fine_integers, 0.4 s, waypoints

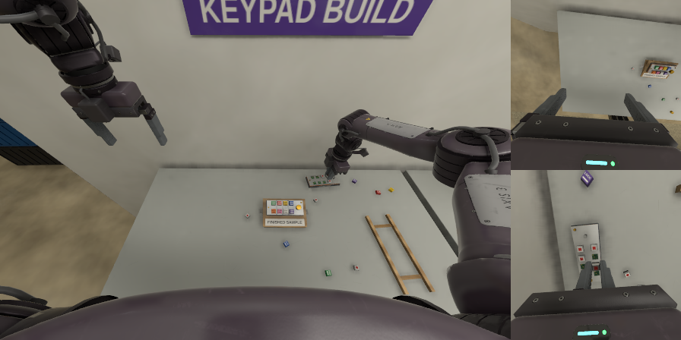R 592 -332 78, -1 0 -100, -100 -9 1, 15. L 432 275 431, 0 0 -100, 0 -100 0, 110. Base. Head 0 51. Camera 133 0 694, 62 0 -78, 0 -100 0
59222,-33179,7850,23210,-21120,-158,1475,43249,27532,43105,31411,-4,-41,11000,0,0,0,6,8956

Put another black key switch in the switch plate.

59357,-33177,4342,23256,-21150,-57,0,43156,27535,43142,31404,-4,-18,11000,-16,-8,1,10,8956
